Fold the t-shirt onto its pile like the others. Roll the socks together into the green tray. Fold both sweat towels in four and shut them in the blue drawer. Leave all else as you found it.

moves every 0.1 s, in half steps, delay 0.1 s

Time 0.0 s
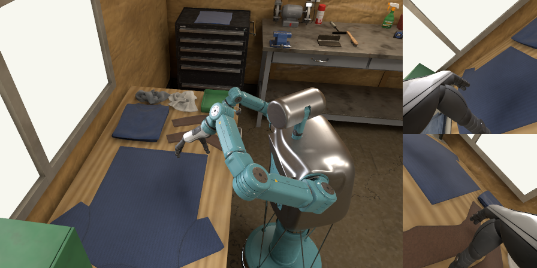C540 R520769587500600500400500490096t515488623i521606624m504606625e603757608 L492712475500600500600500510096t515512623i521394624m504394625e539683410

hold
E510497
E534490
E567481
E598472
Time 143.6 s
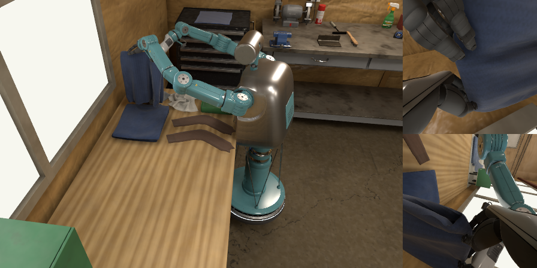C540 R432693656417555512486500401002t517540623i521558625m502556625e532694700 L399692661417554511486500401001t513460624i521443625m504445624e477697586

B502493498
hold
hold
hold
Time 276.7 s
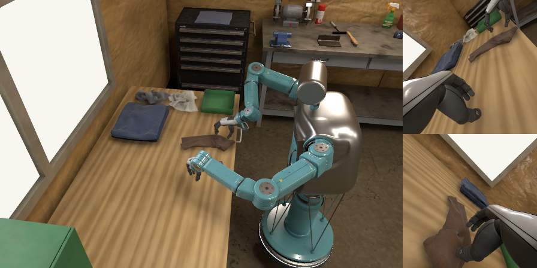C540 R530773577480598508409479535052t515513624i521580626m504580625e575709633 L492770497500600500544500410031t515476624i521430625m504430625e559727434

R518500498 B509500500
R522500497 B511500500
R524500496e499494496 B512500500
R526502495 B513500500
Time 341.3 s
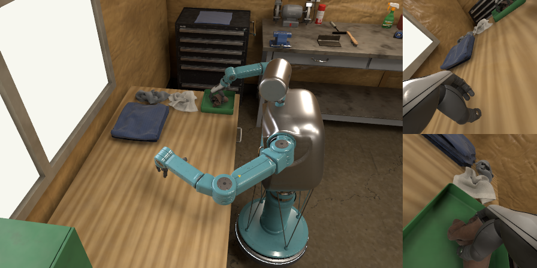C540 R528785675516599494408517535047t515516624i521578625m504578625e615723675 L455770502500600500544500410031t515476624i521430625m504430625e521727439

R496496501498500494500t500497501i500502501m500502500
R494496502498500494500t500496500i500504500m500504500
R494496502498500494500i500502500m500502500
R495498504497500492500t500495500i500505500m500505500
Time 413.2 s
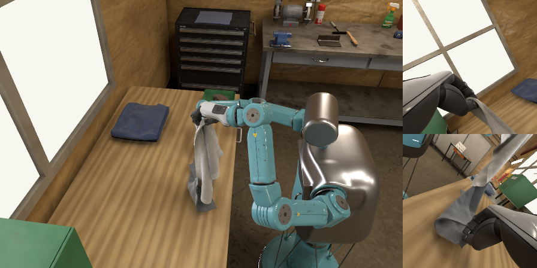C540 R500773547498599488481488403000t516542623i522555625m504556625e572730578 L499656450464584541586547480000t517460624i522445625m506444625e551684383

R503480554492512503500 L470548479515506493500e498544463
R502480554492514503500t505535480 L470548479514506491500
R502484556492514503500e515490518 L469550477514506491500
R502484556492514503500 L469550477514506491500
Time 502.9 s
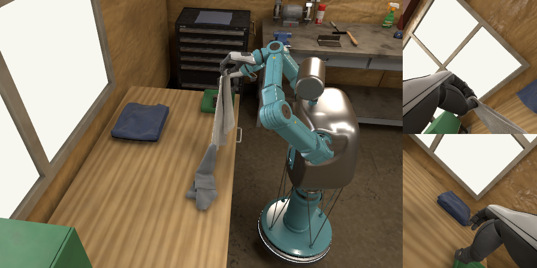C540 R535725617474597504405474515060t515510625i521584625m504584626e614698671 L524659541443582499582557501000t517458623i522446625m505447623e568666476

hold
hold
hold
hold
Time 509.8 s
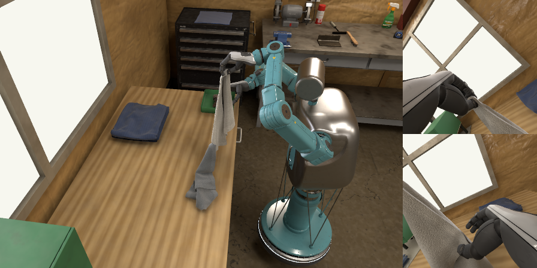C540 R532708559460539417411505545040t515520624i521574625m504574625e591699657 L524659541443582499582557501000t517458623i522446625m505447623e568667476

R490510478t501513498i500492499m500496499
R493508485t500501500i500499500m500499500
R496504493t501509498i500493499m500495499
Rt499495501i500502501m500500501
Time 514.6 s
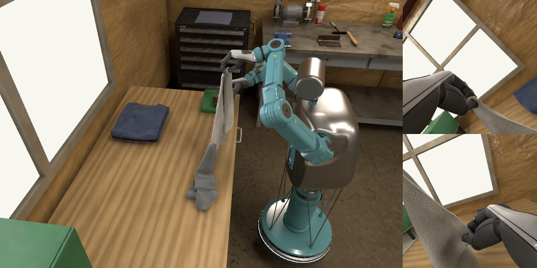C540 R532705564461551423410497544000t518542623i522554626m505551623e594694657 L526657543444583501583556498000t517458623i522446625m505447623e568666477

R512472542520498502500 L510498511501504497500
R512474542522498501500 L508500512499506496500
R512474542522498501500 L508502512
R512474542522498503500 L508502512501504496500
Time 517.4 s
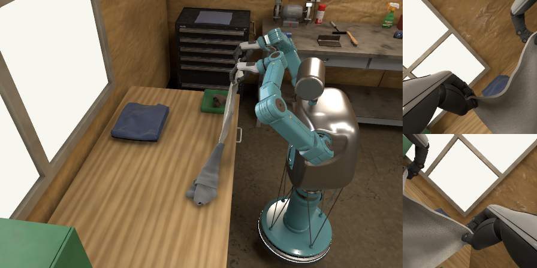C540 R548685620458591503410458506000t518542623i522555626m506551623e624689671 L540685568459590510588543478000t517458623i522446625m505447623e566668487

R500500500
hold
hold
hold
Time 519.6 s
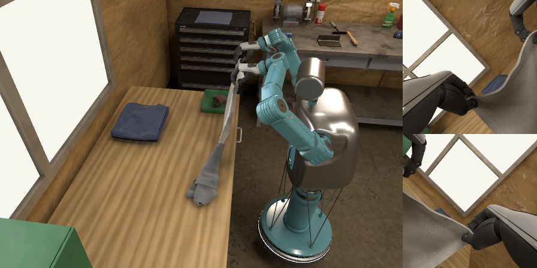C540 R548685619458591503410458506000t518542623i522555626m506551623e624689670 L542685565459590510588543478000t517458623i522446625m505447623e567667485

R500508487 L509506478e504496475
R498510488 L504508482499500498500e500502481
R496512489 L499512485e495506485
R494516489 L494518489e494508487
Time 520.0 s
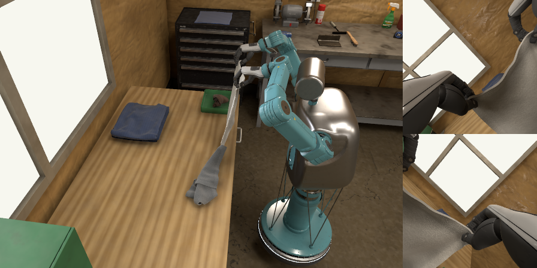C540 R548686616458591503410457507000t518542623i522555626m506551623e623688670 L544686561459591511588542478000t517458623i522446625m505447623e568666480

R490522491 L489522491
R489526493 L485524492
R486526496e497502499 L482524498
R485524499 L481524500
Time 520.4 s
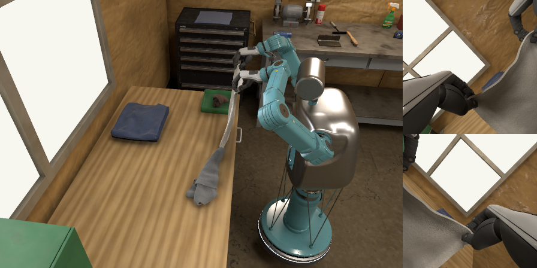C540 R547691614458591503410458506000t518542623i522555626m506551623e622689670 L542691559459591510588542478000t517458623i522446625m505447623e566668477

R484520501 L477520501
R480516503499500498500 L473518503
R473514503 L470514506499500498500
R470514504499500498500 L466514505
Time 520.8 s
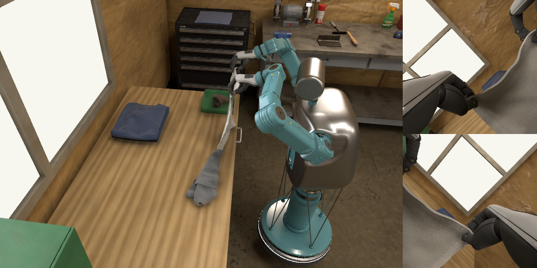C540 R543695614458591503409458507000t518542623i522555626m506551623e621690670 L538695559459591510588542478000t517458623i522446625m505447623e564671477

R466512507499500498500 L462512506501500497500
R465512508501500496500 L460512507501502496500
R466512505 L460510507
R467512503499500498500 L460512507499500498500
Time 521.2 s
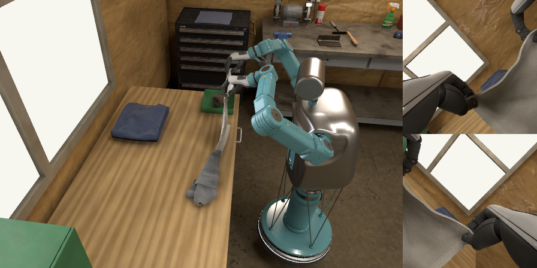C540 R536698615460592503409460507000t518542623i522555626m506551623e617690669 L530698560462592510589540478000t517458623i522446625m505447623e561675477

R466510505499500498500 L460510507499500498500
R466508507499500496500 L460510507499500496500
R466508505501500496500e482496491 L460508505499500496500
R466510505501500496500e486490490 L460508507499500496500
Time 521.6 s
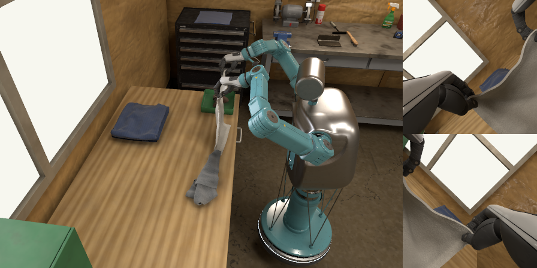C540 R529700616462593502408462507000t518542623i522555626m506551623e613690668 L522700562464593510590538477000t517457623i522446625m505447623e559678479

R464510506501500496500e482494489 L458510508499500496500
R464510506499500496500 L458512508501500496500
R464516506499500496500 L460516505501500496500
R464520506 L461520504499500496500
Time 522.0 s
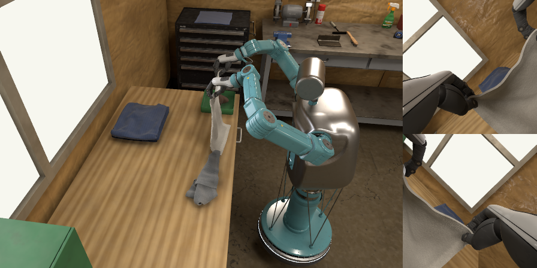C540 R522702618466594502406466507000t518542623i522555626m506551623e609689665 L513702563467594509591534477000t517457623i522446625m505447623e557681481

R464526506499500498500 L464526506499500496500
R464530506501500496500 L465530508
R464536506 L464536506499500498500
R463540504499500498500 L464538506499500496500
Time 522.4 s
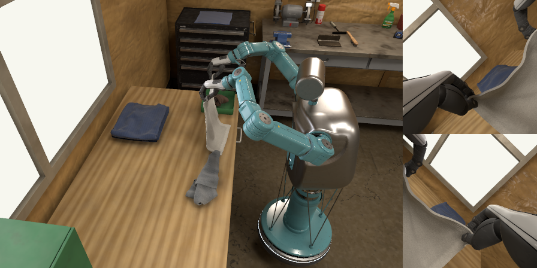C540 R514708619468595502405468507000t518543623i522555626m506551623e605691664 L505708564469595508592532477000t517457623i522446625m505447623e554685483

R464540506499500498500 L464542506
R464542506 L465542508499500498500
R464542506501500496500e482508491 L464542506499500498500
R464542506 L464542506499500496500
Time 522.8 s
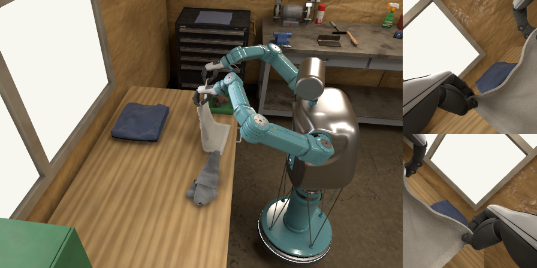C540 R507716620470595502405470507000t518543623i522555626m506551623e600694662 L498716566472596507593529477000t517457623i522446625m505447623e552690486

R464538506499500498500 L464540506
R464538506499500498500 L464538506501500497500
R462536506499500496500 L464536506501500497500
R463536504 L464536506499500496500e497514522
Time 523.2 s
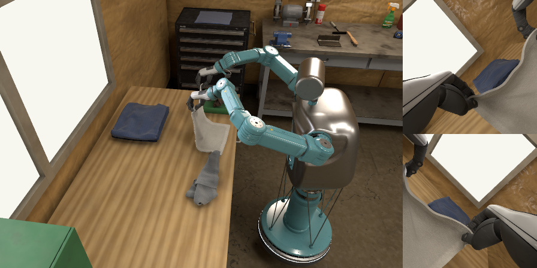C540 R499725621473596502404473507000t518543623i522555626m506551623e596697660 L490725567474596507593527476000t517457623i522446625m505447623e550696489

R464536506499500498500 L464536506499500496500
R464536506501500496500 L465534508
R464536506 L464536506499500498500
R463536504499500498500 L464536506499500496500
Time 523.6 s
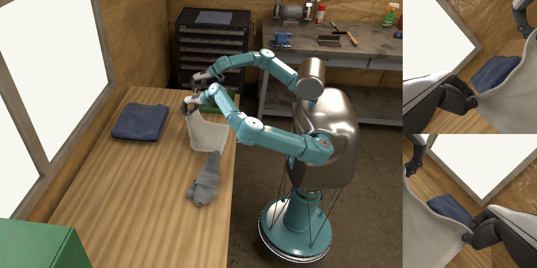C540 R492732622476597501403476507000t518543623i522555626m506551623e590700656 L483732568476597506594525476000t517457623i522446625m505447623e549700493

R464536506499500498500 L464536506499500496500
R464536506499500498500 L465536508
R468534504501500497500 L468532506499500498500
R472528505501500497500e480508479 L472528505
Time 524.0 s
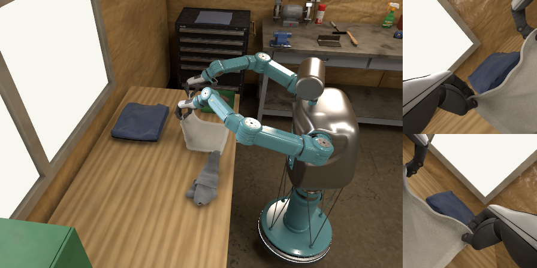C540 R484740623478597501403478507000t518543623i522555626m506551623e585704652 L475740569479598506594522476000t517457623i522446625m505447623e549705500

R480518504499500498500e486502484 L480520503499500498500
R488510502 L488512502
hold
R498502501 L500502500
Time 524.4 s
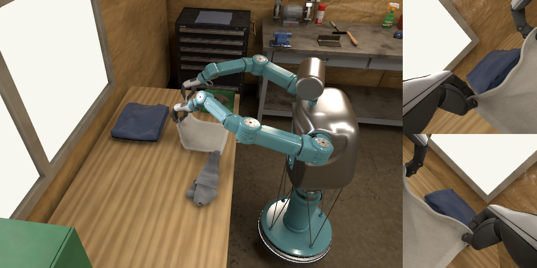C540 R479744624479598501402479507000t518543623i522555626m506551623e581705649 L471745570480598505595520476000t517457623i522446625m505447623e550708505

hold
hold
hold
hold
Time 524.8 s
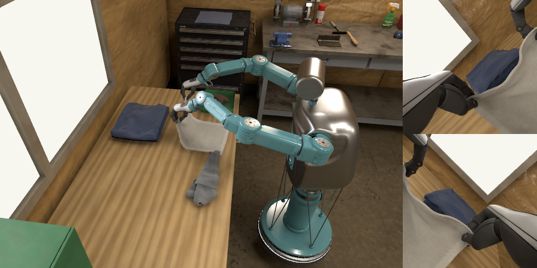C540 R479745624479598501402479507000t518543623i522555626m506551623e581705649 L471745570480598505595521476000t517457623i522446625m505447623e550709505

hold
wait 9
R506502498 L504500499
R511502496 L510502499
R522502497 L518502496
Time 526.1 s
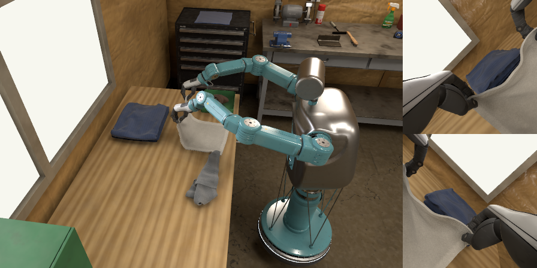C540 R480745624479598501402479507000t518543623i522555626m506551623e581705649 L471745570480598505595521476000t517457623i522446625m505447623e550708505

R532504496501502502500 L528504495501500502500
R540508495 L535506492
R544510492501502502500 L539510491503500501500
R544512494501502502500 L539512491501500502500e496492461
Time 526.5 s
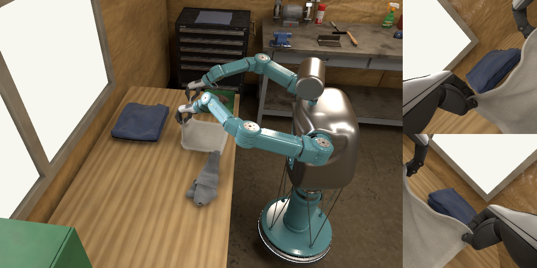C540 R487746623478597502403478508000t518543623i522555626m506551623e586705654 L477746569479598506595522476000t517457623i522446625m505447623e548708498

R544512494501504502500 L540512493501498502500
R544514492 L540512493501498502500
R544516492501502502500 L540516493501500502500
R542518492501502502500e523502520 L539520491501500502500
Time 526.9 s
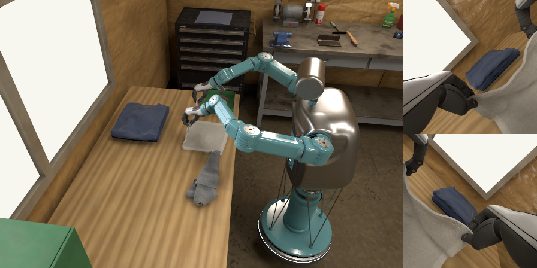C540 R496749621476597503403476510000t518543623i522555626m506551623e591706659 L485749567476597506594524477000t517457623i522446625m505447623e548707491

R542520494501502504500e526502521 L539520491501500502500
R542522492 L538522494501500504500
R542526492501502502500 L537526492501500504500
R540528493499502504500 L538528494501500504500
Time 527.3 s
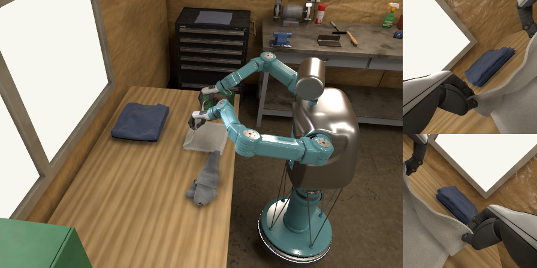C540 R505753620474596504404473511000t518543623i522555626m506551623e596707663 L494753566474596507593527477000t517457623i522446625m505447623e547708485

R540528493499502504500 L537528492e499506485
R540530493501502504500 L538528494499500504500e500506487
R538528494501502504500 L535528492499500504500e499510492
R535528492501500504500 L534528493501500504500e499514490
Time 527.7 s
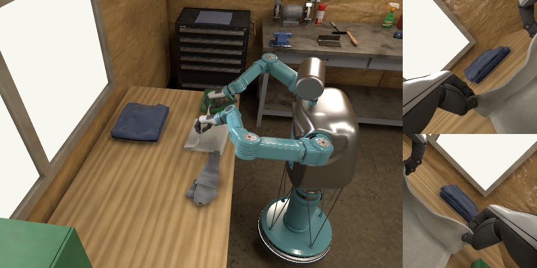C540 R513759618470595504406470513000t518543623i522555626m506551623e600711667 L501759564471595508592530477000t517457623i522446625m505447623e547710482

R534528493501500504500 L532528494501500504500e499514492
R534528493499502504500 L532528494501500504500e499516496
R534526495500502506500 L530526494501500504500e499514496
R532528496502500506500 L530526494502500506500e499514498
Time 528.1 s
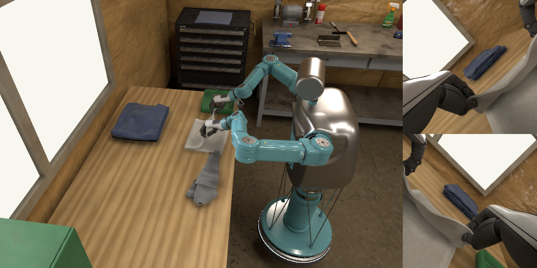C540 R520765617467594505407466513000t518542623i522555626m506551623e603714669 L508765563468594509592533478000t517457623i522446625m505447623e547713480

R530526494502500506500 L528526495500500506500
R530526494500502506500 L528526495500500506500
R530528494500502506500 L526526496502500506500
R528528495502500506500 L524524496502500506500
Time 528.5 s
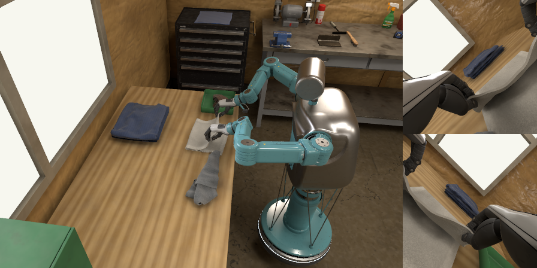C540 R527770616462592506409462514000t518542623i522555626m506551623e606718670 L514770561463593509590538478000t517457623i522446625m505447623e546716480

R525526494502500506500 L524524496502500506500
R523524494 L524524496502500506500
R521522495499502504500 L521524495499500504500
R518522498502502506500 L520522496499500504500
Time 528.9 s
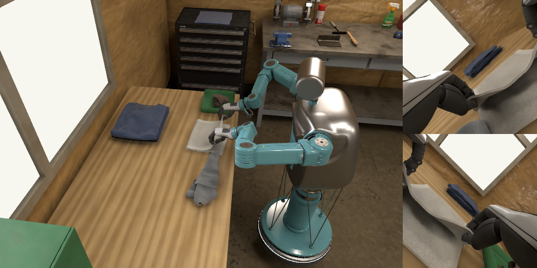C540 R532775615459591506410459514000t518542623i522555626m506551623e607722671 L519775561460591511588542478000t517457623i522446625m505447623e546721481

R518520496502502506500 L518520496501500504500
R516520497 L516520497502500506500e500512506
R516520497499500504500e499508498 L514518497
R512516498 L512516498501500504500
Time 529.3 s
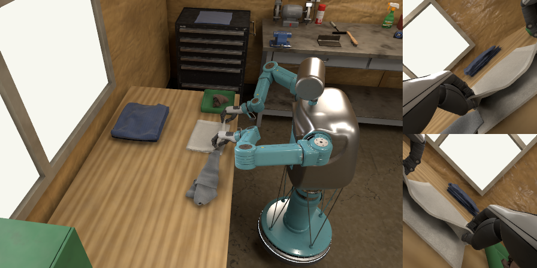C540 R535779614456590508412455514000t518542623i522555626m506551623e608726671 L522779560456589511587545478000t517457623i522446625m505447623e547724482

R509512497501502504500 L509512497
R508510497 L508510497501500502500
L504506499
hold
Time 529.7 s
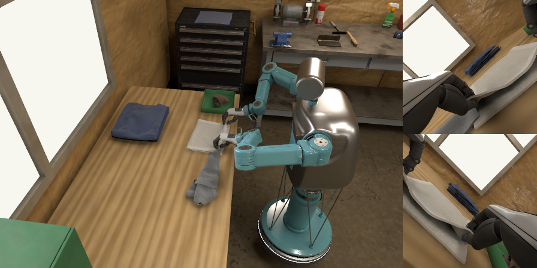C540 R537782614454588508413453515000t518542623i522555626m506551623e607727671 L524782559455589512586547479000t517457623i522446625m505447623e547726482

hold
R500500500
L500500500
R502502499 L502500499
R506502498 L504502499
R508504497 L508504497
R509504497 L509504497
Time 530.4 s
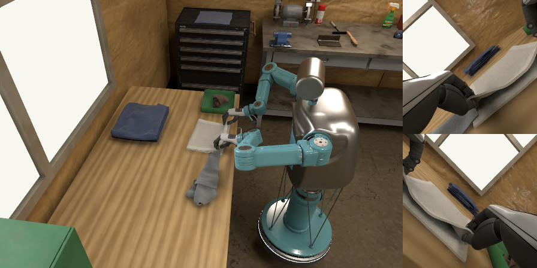C540 R538782613454588508413453515000t518542623i522555626m506551623e607728671 L524782559455589512586547479000t517457623i522446625m505447623e547727482

Rt501526487i497479490m499494497 L508502497t502474487i498518492m499506498
Rt499508497i498492496m499501500 Lt500492496i499506497m499500500
Rt497494501i499503499m498508502 Lt499507501i501496500m499494502
Rt497491501i499504499m499509502 Lt500509501i503495500m500492503
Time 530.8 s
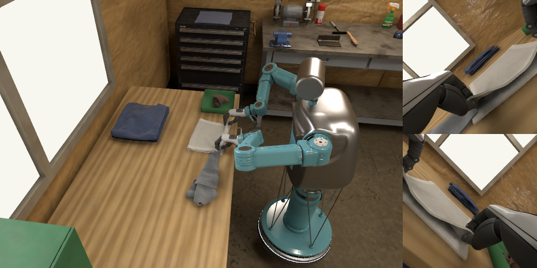C540 R539783613454589508413453515000t517542623i522556626m505551623e607728671 L526782559455588512586547479000t516459623i520444625m504448623e547727482

R502500499t497490501i499503499m499510502 Lt499508501i501496500m500492502
Rt499494501 Lm500497501
Rt500499500i500501500m500501500 Lt500501500i500500501
Rt500497500i500503500m500502500 Lt500503500i500497500m500498500
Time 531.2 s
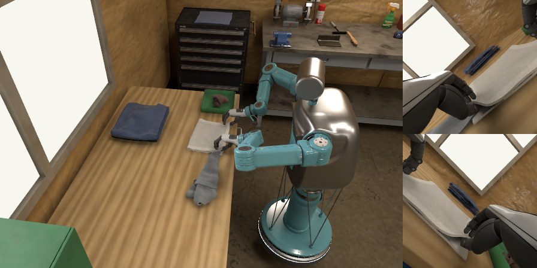C540 R539783613454588508413453515013t515533624i521560625m504561625e607728671 L526782559455588512586547479012t515467624i521440625m504440625e547727482

Lm500497500
hold
Rt500499500
Rt500497500i500503500m500503500 Lt500503500i500497500m500497500
Ri500504500m500504500 Lt500504500i500496500m500497500
Lm500497500
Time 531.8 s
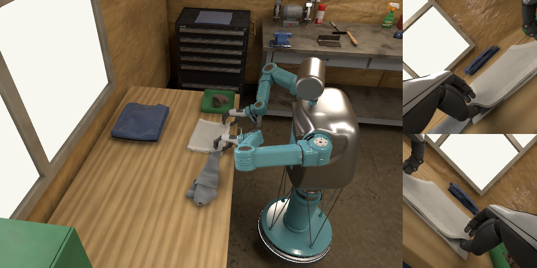C540 R539783613454588508413453515019t515530624i521563625m504564625e607728671 L526782559455588512586547479019t515470624i521437625m504436625e547727482

hold
Rt500497500i500503500m500502500 L502500499t500502500i500498500m500497500
R506500500499500498500 L506500498t500502500i500498500
R512500498499500496500m500502500 L511500496499500498500t500502500i500498500
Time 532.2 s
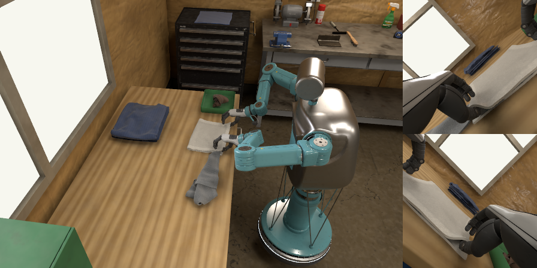C540 R539783613454589508413454515026t515526624i521568625m504568625e607728671 L526782559455588512586547479026t515474624i521433625m504432625e547727482

R522498497497500491500t501497500i500502500m500503500 L523498494499500496500t500503500i500497500m500498500
R528496495497500486500i500502500 L532496494498500494500m500498500e499494503
R526494496496500482500t500497500m500502500 L531496492497500492500t500503500i500498500m500498500
R518490496496500482500t500498500i500502500m500502500 L523492492496500489500i500498500m500498500
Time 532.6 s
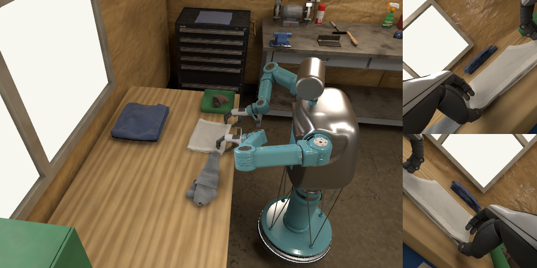C540 R544782612461592507409461516032t515523624i521570625m504570625e609727671 L531782557458590511587544478032t515476624i521430625m504430625e547727482

R509478495496498480500 L514480491496500487500
R502466493497494480500 L507468489495500485500
R497458491497492480500 L502460487496500482500
R497456491498492482500 L498458488497500484500e501462477
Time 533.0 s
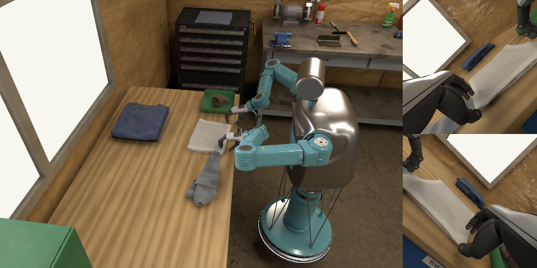C540 R546777611474597504404474514035t515522624i521572625m504572625e610723672 L534777555467594508591534477035t514478624i522428625m504428625e547724480

R497464492498494488500 L499466492496500489500
R500476494497496492500 L501478496497500492500
R499488498499498496500 L499490498
hold
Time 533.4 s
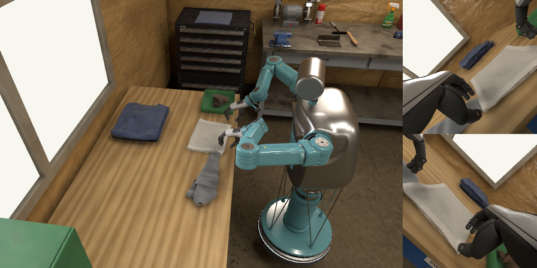C540 R546771609482598501402482511035t515522624i521572625m504572625e610717672 L534771554474596506594526477035t514478624i522428625m504428625e547718476

R500500500
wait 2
B501504500
B505516499
B509531497
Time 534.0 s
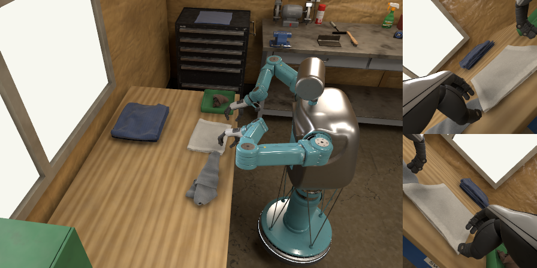C540 R546771609482598501402482511035t515522624i521572625m504572625e610717672 L534771553474596506594527477035t514478624i522428625m504428625e547718476

B512542496
B513543497
B511535498
B506519499
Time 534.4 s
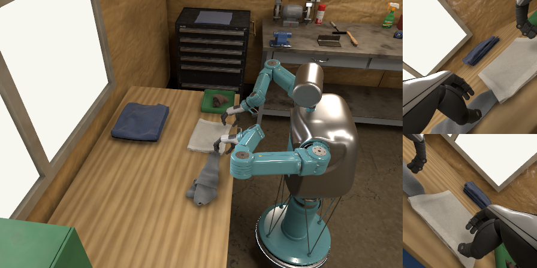C540 R540771595482598502402482511035t515522624i521572625m504572625e604717657 L527771539474596507593527476035t514478624i522428625m504428625e539718462

hold
hold
hold
hold
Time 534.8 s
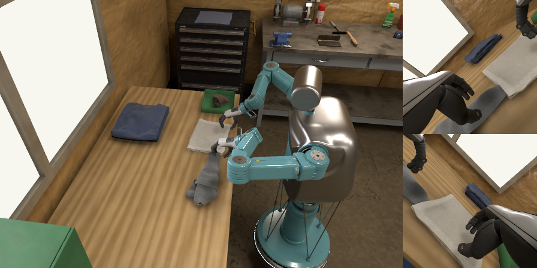C540 R538771591482598502402482512035t515522624i521572625m504572625e602717653 L525771535474596507593527475035t514478624i522428625m504428625e537718457

hold
hold
hold
hold
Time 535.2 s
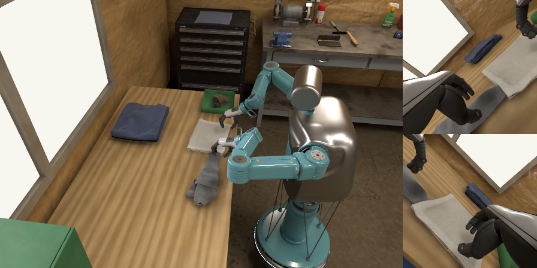C540 R538771591482598502402482512035t515522624i521572625m504572625e602717653 L525771535474596506593527476035t514478624i522428625m504428625e537718458

R499496498 L496496495500504500500t501501500m500499500
R497492497500498500500 L494492489499508498500t501502500i500499500
R493482492502494499500 L488484477499516496500
R492476488502492499500 L480478467498522494500t500502500i500498500m500498500
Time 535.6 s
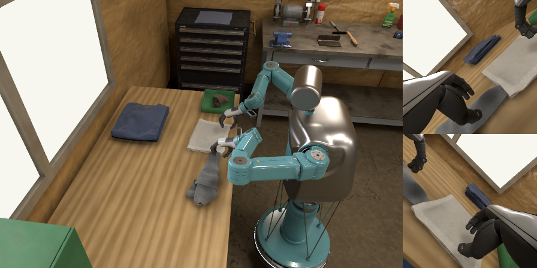C540 R537770590483598502402482511035t515522624i521572625m504572625e602717653 L524770534475597507592526472037t515479624i522427625m504427626e537717455

R490470484502490499500 L474474456497530492500
R488468483502490499500 L473472452497534492500t500502500
R488466483500490500500 L472472448497534492500e539472406
R488466483500492500500 L471474447497534492500i500499500m500499500e543476417
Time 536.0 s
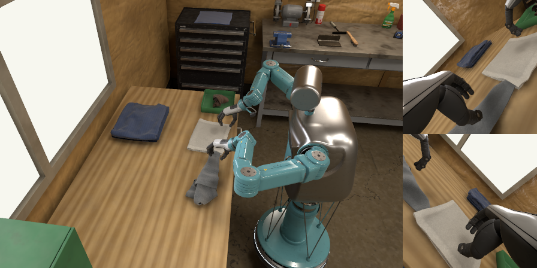C540 R535763587483599502402483504035t515522624i521572625m504572625e600714652 L519765525482598510585520452040t515481624i522426625m504426626e542713437

R488470483500494500500 L471480447495536493500e544480425
R488472483498494501500 L471484447496536495500e542482439
R490474482 L468490445496536495500e539492446
R490474482498498501500 L470494443494536496500e534496457
